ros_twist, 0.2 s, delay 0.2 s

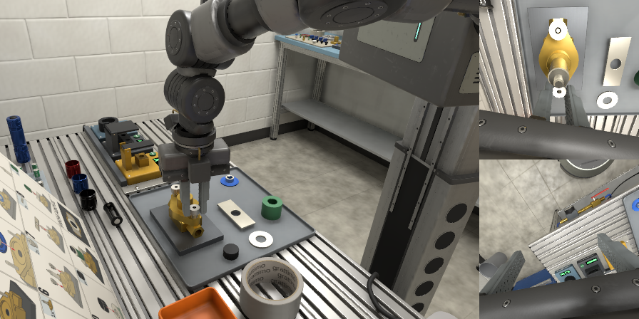R 412 -330 1129, 0 0 -100, 0 100 0, 110. L 560 132 938, 0 0 -100, -100 -5 0, 19. Base. Camera 656 652 1325, -28 -83 -48, -96 29 6

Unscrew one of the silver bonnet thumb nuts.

right_twist: {linear: {x: 0.000, y: 0.000, z: 0.000}, angular: {x: 0.00, y: 0.00, z: 0.00}}
right_gripper: {position: 0.110}
left_twist: {linear: {x: -0.002, y: 0.000, z: 0.000}, angular: {x: 0.01, y: -0.02, z: 2.14}}
left_gripper: {position: 0.000}
cmd_vel: {linear: {x: 0.000, y: 0.000}, angular: {z: 0.00}}
